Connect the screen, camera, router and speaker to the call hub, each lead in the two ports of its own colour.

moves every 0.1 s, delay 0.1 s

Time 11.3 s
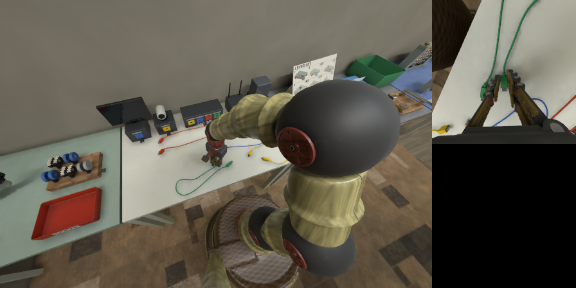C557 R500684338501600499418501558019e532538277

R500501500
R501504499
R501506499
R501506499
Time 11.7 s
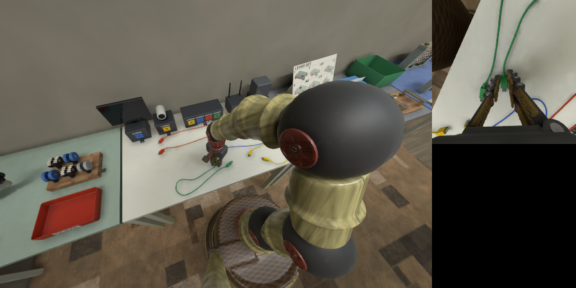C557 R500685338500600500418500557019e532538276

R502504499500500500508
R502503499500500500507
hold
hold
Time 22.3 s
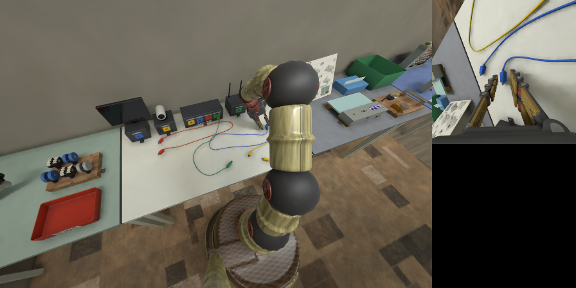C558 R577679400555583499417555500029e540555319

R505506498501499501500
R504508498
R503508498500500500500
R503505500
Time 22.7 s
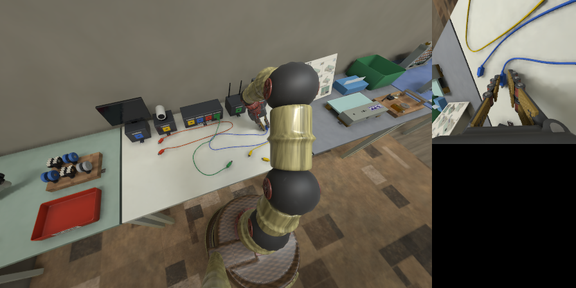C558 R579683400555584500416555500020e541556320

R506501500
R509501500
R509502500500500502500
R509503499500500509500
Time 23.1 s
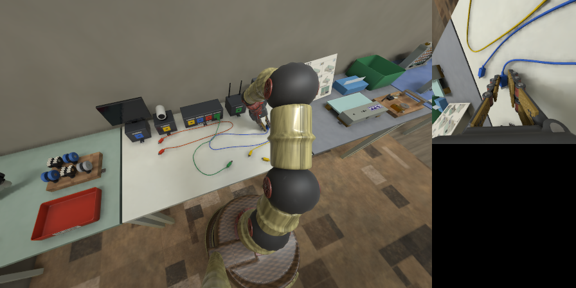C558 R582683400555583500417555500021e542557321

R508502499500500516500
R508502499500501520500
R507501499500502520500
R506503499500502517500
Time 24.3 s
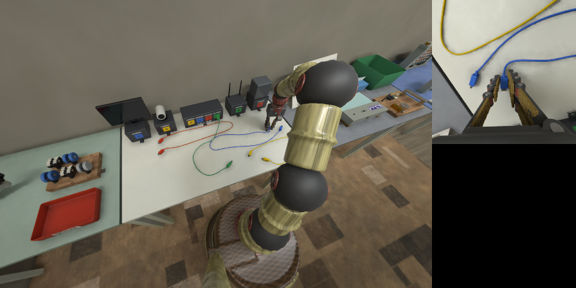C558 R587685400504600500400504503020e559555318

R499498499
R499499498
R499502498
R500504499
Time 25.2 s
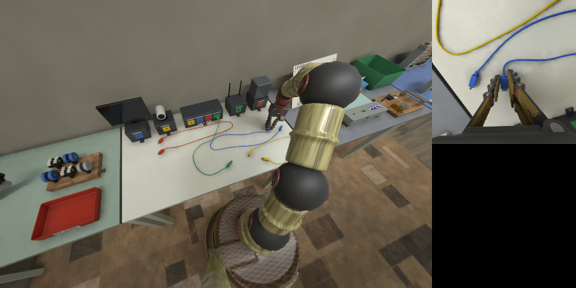C558 R587685401500600501400500503018e562556319

R491483498500500500491
R486473498
R475469496
R463470494500498500500
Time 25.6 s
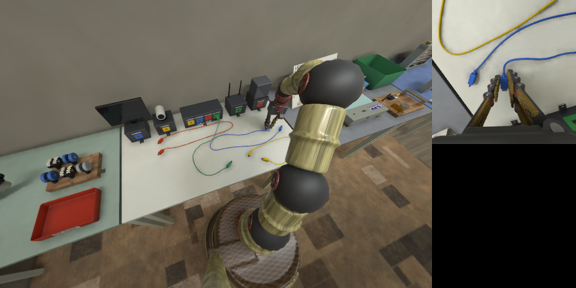C558 R584680399500600500400500503018e559553315

R453476492500496500500
R446483490500494501500
R442488489499494501500
R442491489499494501500
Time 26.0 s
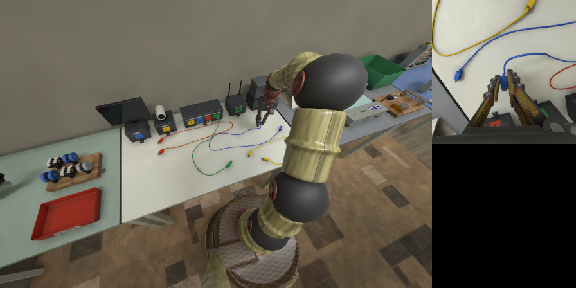C558 R565670397500600501400500498018e550547308

R442493489500493501500
R442495489500493501500
R441496489500494501500
R441497489500494501500
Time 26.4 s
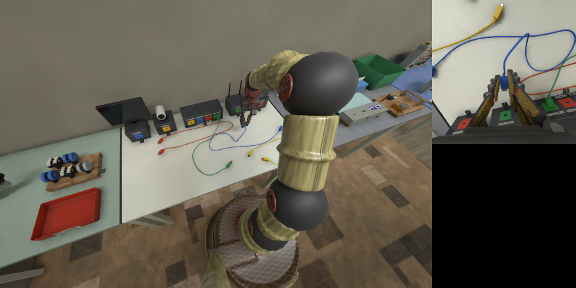C558 R540667393501600500401501488018e541544303

R442498490500494501500
R442499490500494501500
R442501490500493501500
R442502491500493501500
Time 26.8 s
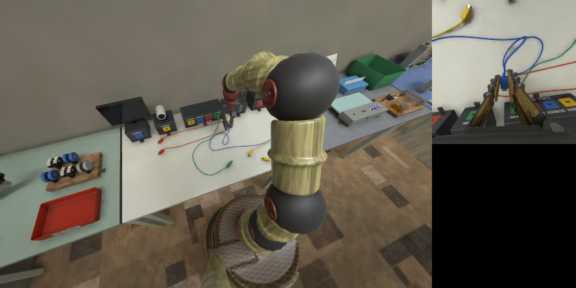C558 R514667389501600500402501480018e533543301

R442504494500494501500
R445507499500495501500
R455512508500496502500
R468514517500497502500
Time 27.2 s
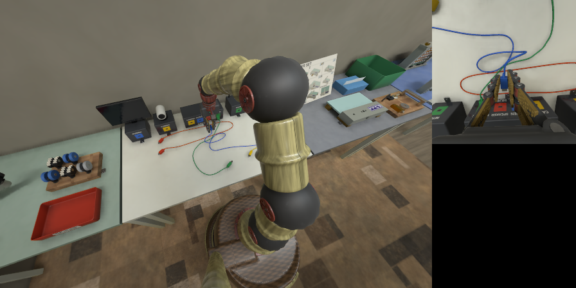C558 R489669387501600500404501471018e523546303

R482513519
R492510517
R497505511
R499501505
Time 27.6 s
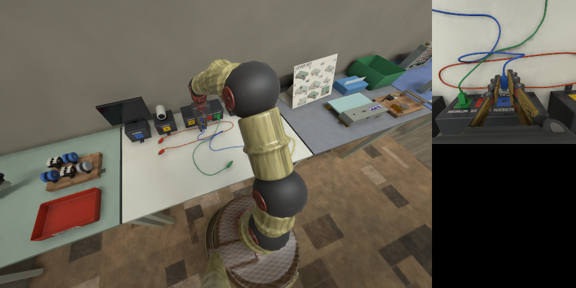C558 R480675393500600500405500468018e518552311

R500499501
R501499500
hold
hold
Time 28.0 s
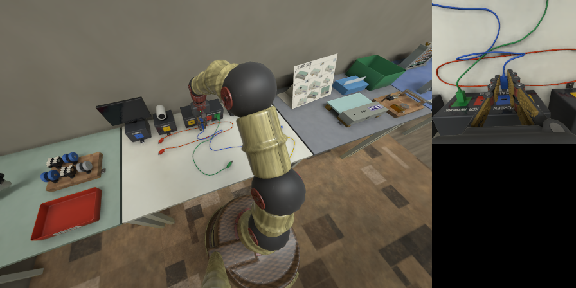C558 R479675395500600500405500468018e517553313

hold
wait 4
R502499500
hold
hold
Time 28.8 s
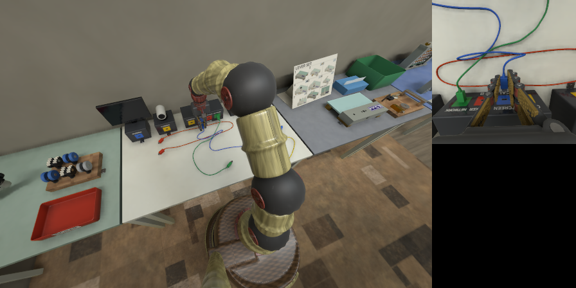C558 R479676395500600500405500468018e517553313

R501498499
hold
hold
R501498499
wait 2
R500498502
R500498505
R499499508500499500500
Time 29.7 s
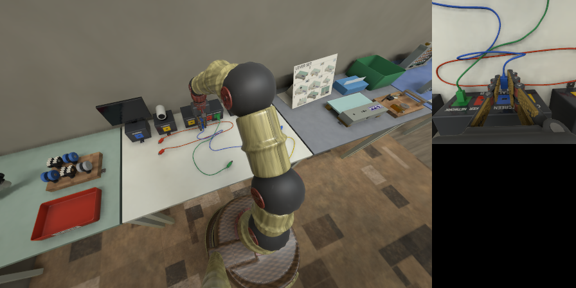C558 R479676396500600500405500468018e517553313

R498499510
R498498510
R499498508
R499498506
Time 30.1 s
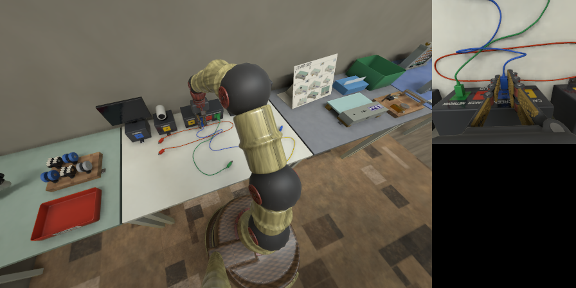C558 R478676400500600500406500467018e516555316

R499498504
R499498504
R499498504501500500500
R500498504
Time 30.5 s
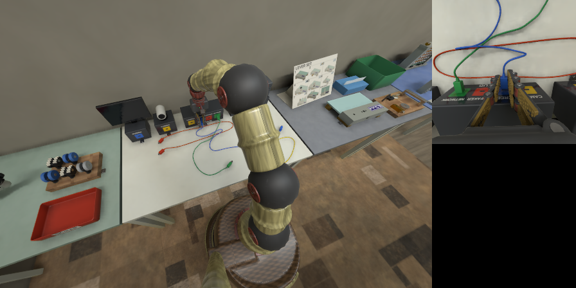C558 R477676403500600500405500467018e515556318

R499498505
R499498506
R498499507
R498499508502500501500
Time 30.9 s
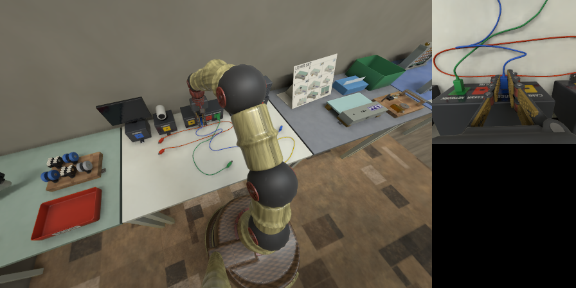C558 R477676404500600500406500467018e514557319

R498499507
R499498506502500501500
hold
R499498504
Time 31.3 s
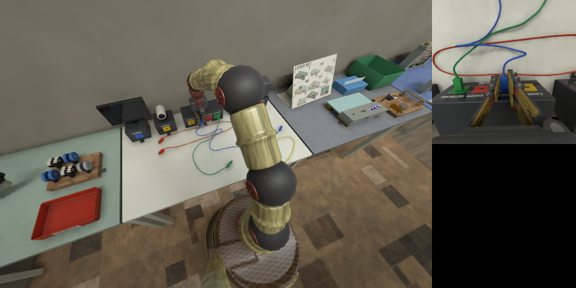C557 R476676405500600500406500467018e514558321

R500498502
R500498501
hold
hold
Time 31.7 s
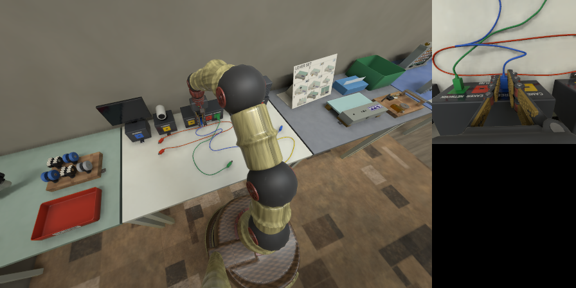C558 R477676405500600501406500467018e514558320

R500498501500500500512
R501497500
hold
R501497499
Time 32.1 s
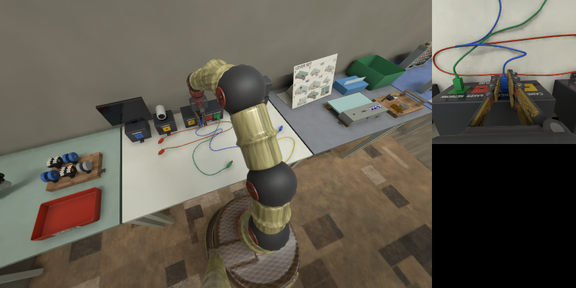C558 R477676404500600500406500467018e514558319

R501495498
R502491497
R502484496
R504477492
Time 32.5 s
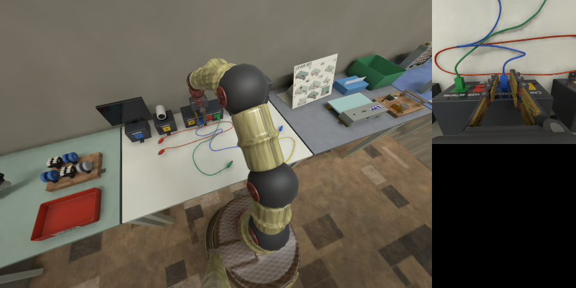C558 R477674404500600500406500467030e515556318

R509474482501503499500
R516475470501507497500
R520481460502513492500
R522489455502520489500
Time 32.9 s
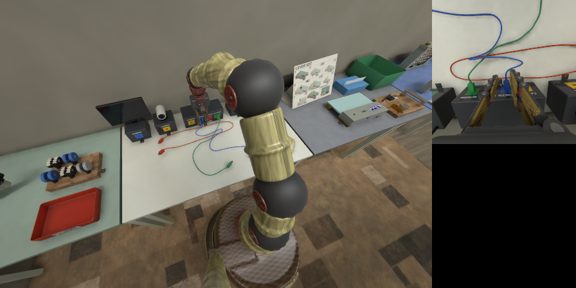C558 R481664394503600502403504474030e518550309

R522495454501524487500
R523498454499524486500
R524501454498525485500
R525503454497525485500
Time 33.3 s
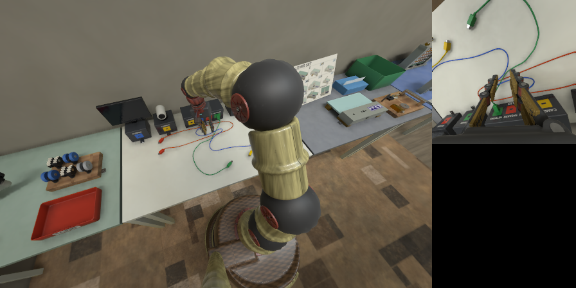C558 R490662375522597499403522508030e520544297

R525504455496525486500
R525507456495525487500
R525509456494525487500
R525511458493525488500
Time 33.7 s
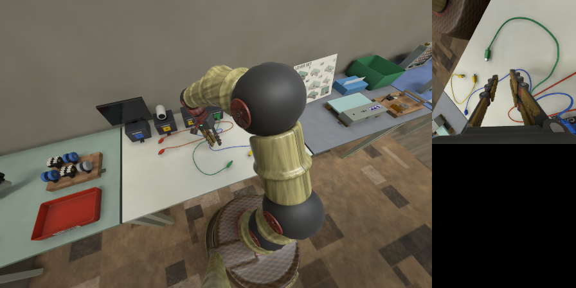C558 R500665356538591482418541540030e520543294

R523514464493520490500
R521517470494514493500
R515517480497508497500
R511515488499504499500
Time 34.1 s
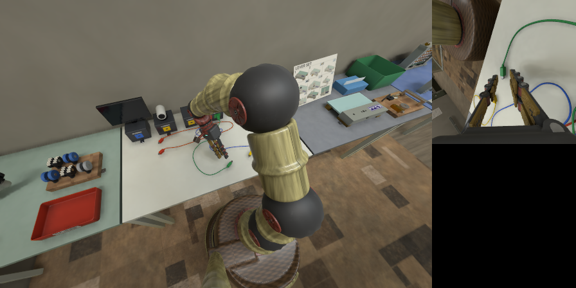C558 R509672342542584464437555555030e519545297

R507510494
R504505496
Re496500506
hold
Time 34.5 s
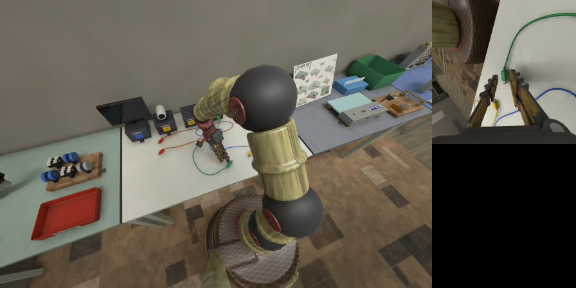C558 R511677340541583463438555556030e519546299

hold
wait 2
R502501499500499500490
R503504498
R503506496
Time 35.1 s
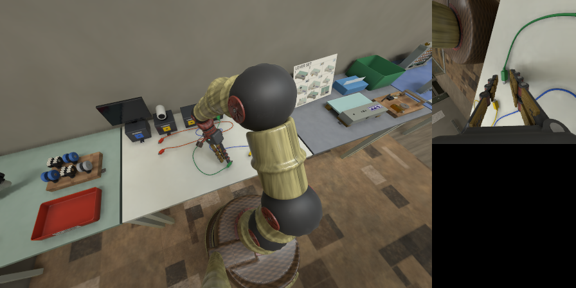C558 R511677340541583463438555555030e519546299

R503506496
R503506496500499500500
R503506496
R503508497
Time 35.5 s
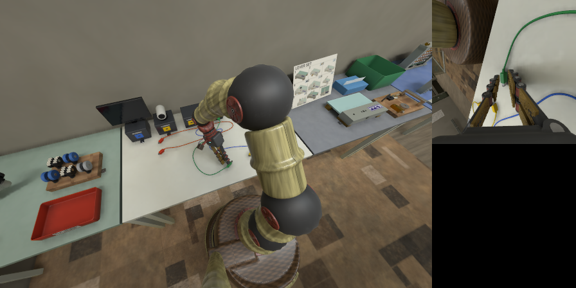C558 R512680338542583464437556555020e518547300

R503508498
R504505497
R505500496
R507500494
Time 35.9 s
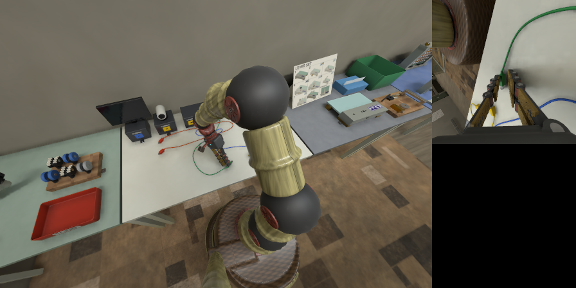C558 R513683337542583464437556555020e518548301

R507500494501500502500
R507500494505500507500
R508500493510500512500
R507500494513501515500
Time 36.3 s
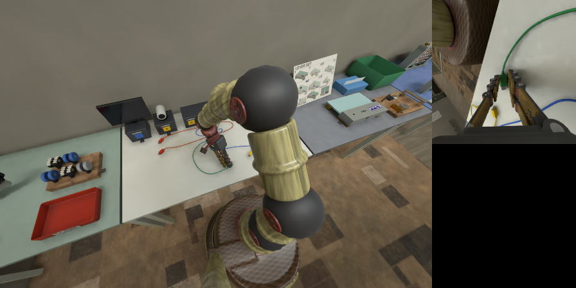C558 R516683335539586466435552556021e521546297

R505500495513502515500
R504502496511502513500
R504504497509502510500
R503502499506502506500
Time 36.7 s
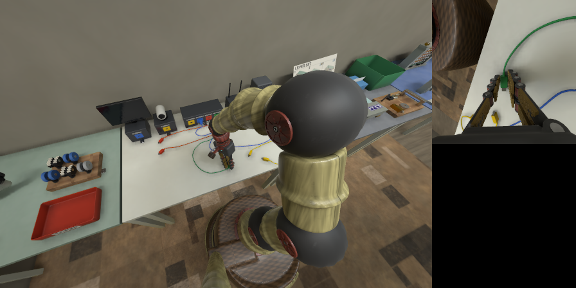C557 R517684334520596482428526565020e531540282

hold
hold
hold
hold
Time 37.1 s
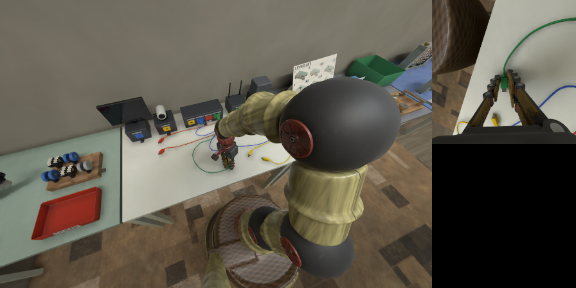C557 R518685334514598487428519567019e534539278

hold
R503499498506500506496e507496486
R504498497511500512497
R504497496509500511495
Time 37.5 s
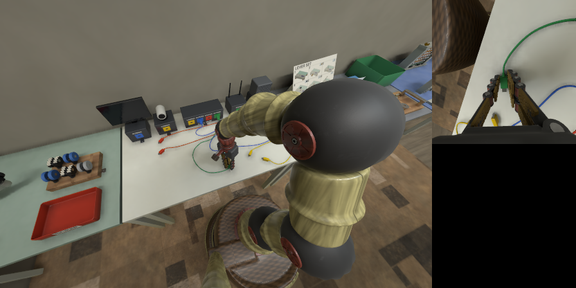C558 R518685333510599490427514567020e536538275

R502498497505500506500
hold
R500501500
R501503499
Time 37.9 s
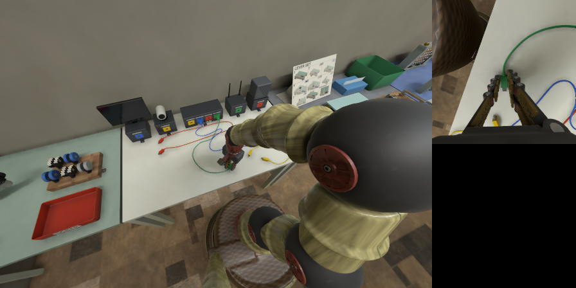C557 R519685333500600500427500568018e539537268

R501505499
R501505499
hold
hold
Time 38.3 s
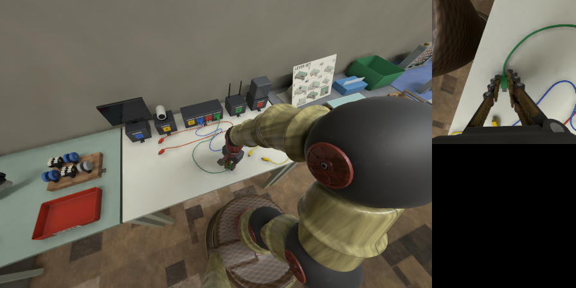C557 R519686333500600500427500568018e539537269

R502498500499500500490
R503491503
R503480507
R505472512500498500500
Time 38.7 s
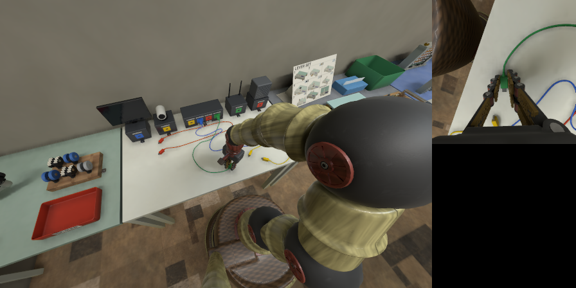C557 R519685333500600500427500568018e539537268

R509469523500493500500
R514470536500488500500
R518477546500482499500
R521485553500478499500
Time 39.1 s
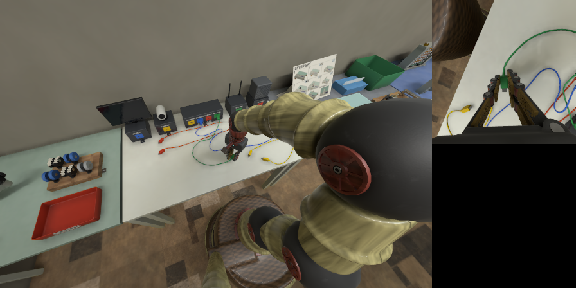C557 R522672344499600500420500561018e540535267

R522490555501476500500
R522493555501476500500
R523495555501476500500
R523497556501476500500
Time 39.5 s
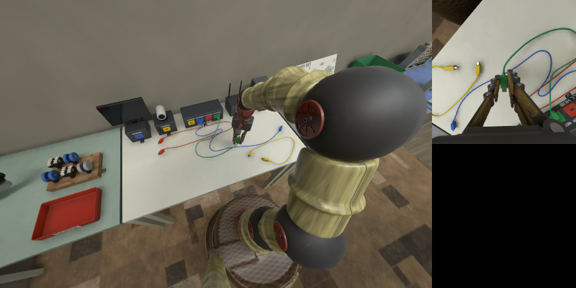C558 R532668366499600499405500530018e540538283

R522500556501476500500
R521502556502476499500
R520504556502476499500
R517507556501477500500
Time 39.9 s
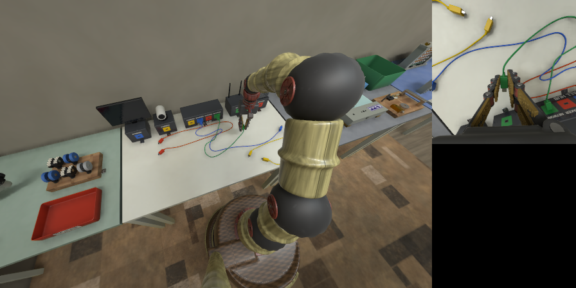C558 R541668390500600499400499495018e542544302

R508512550501482500500
R500515542502489500500
R495513530502494500500
R494510520
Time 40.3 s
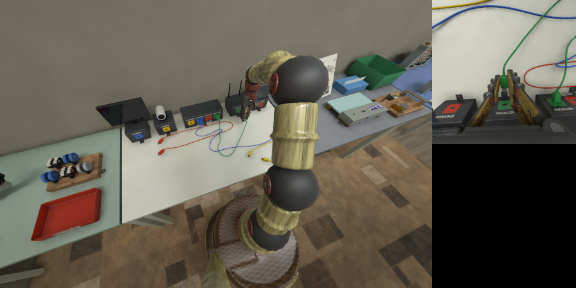C558 R546673412500600499405499469018e543554320

R495506511
R496502505
hold
R499499500
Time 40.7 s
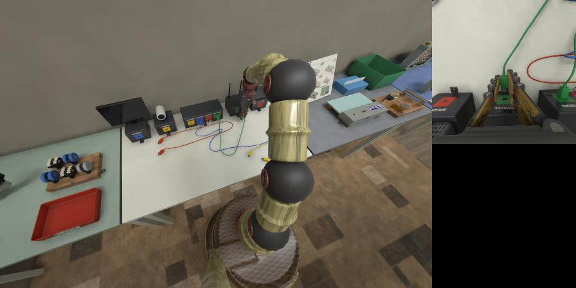C558 R544676418500600500406500467018e543558325

hold
R500499499
hold
hold
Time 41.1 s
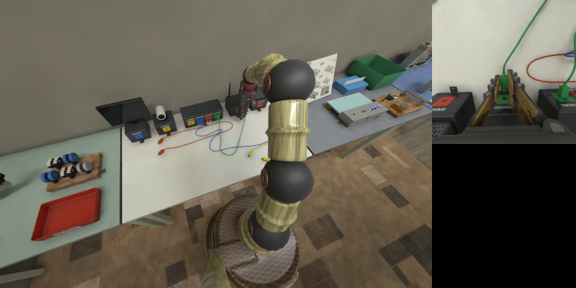C558 R544677418500600500406500467018e543558325

hold
hold
R499499499
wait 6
R500498501
R499498503
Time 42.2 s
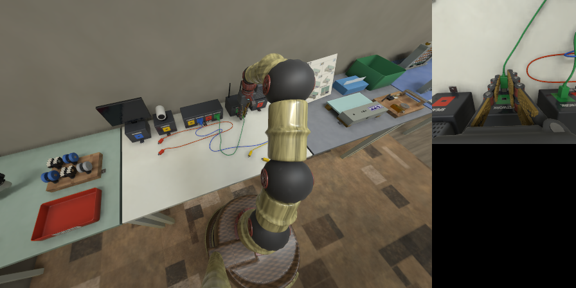C558 R543677418500600500406500467018e543558325

R498498506
R498498507500499499500
R498498507
R498498506
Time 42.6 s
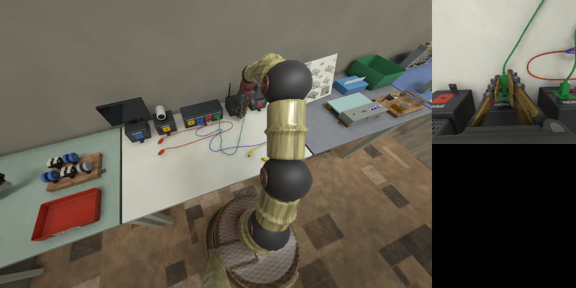C558 R543676421500600500406500466018e542560327

R498498505
R499498504
R499499503501500501500
R499499503
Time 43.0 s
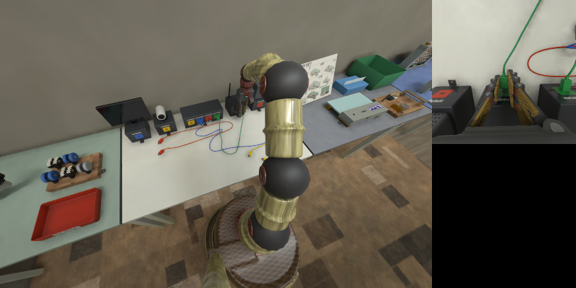C558 R542676424501600500406500466018e542561329

R499499503
R498498504
R498498505
R498498505501500500500
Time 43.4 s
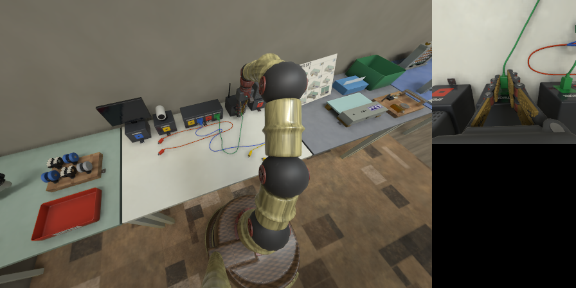C558 R542676425500600500406500466018e542562330

R498499506
R497499507
hold
hold
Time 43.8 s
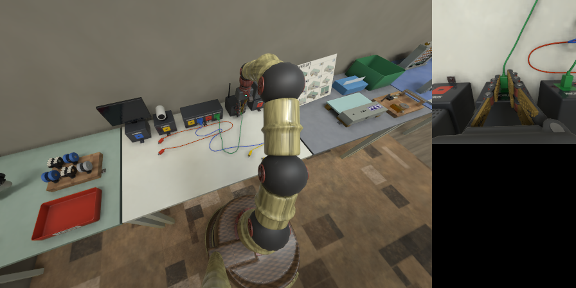C558 R541676427500600500406500466018e541563332

hold
R498499504
R498499505502500501500
R498499506
R497499507
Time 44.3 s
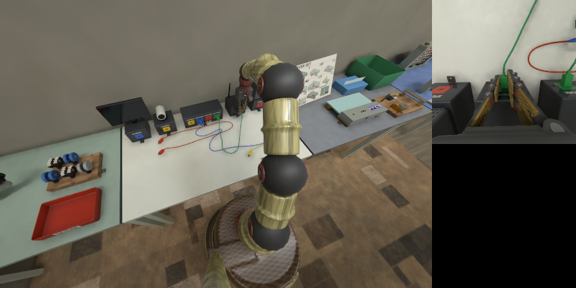C558 R541677428500600500406500466018e541563333

hold
hold
R498499504
R499498502
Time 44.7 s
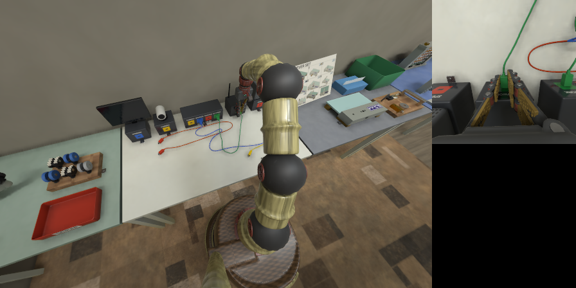C557 R541677428500600499406499467018e541564334

R499498501502500500500
hold
hold
R498498503
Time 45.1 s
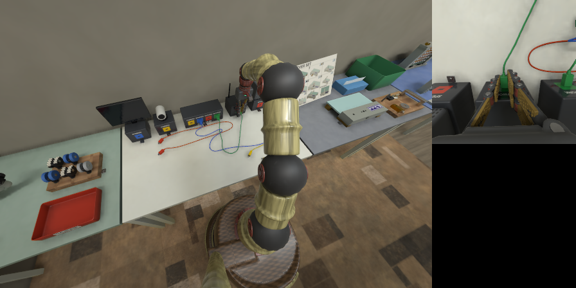C558 R541677427500600500406500467018e541563332

R498498505502499501500
R497499506504499503500
R497499507505500505500
R497499508505500504500
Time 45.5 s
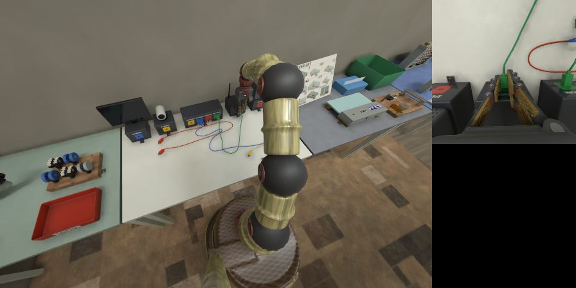C558 R541677428499600500406499466018e541563333

hold
hold
hold
R498498504501500499500
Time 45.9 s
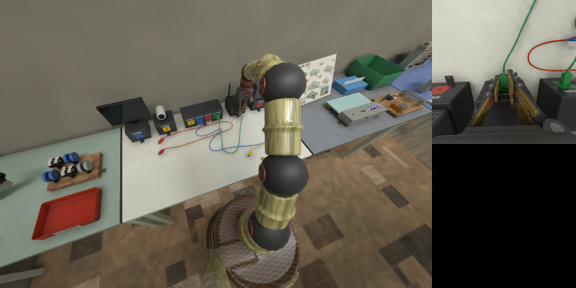C557 R541677429496600502406497466018e542563333

R499498501499500497500
R499498501500500497500
hold
hold
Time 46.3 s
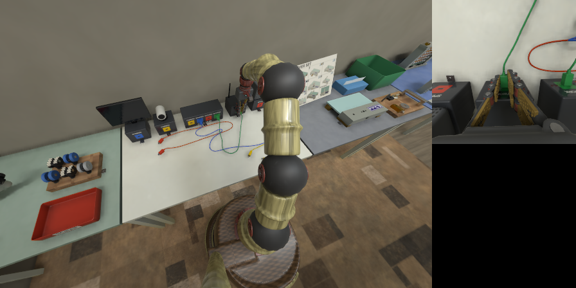C558 R541677428500600501406500466018e542563332

R499498500500500500510
R500498499500500500504
hold
hold
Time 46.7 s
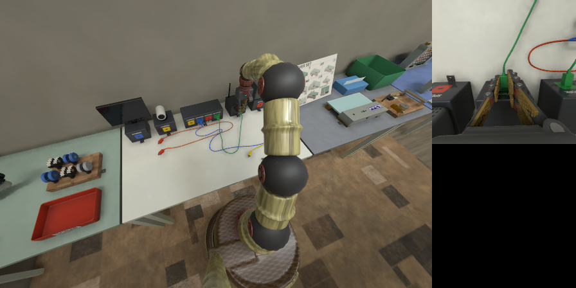C558 R541677427500600501406500466018e541563332

hold
hold
R500498498
R500498497
hold
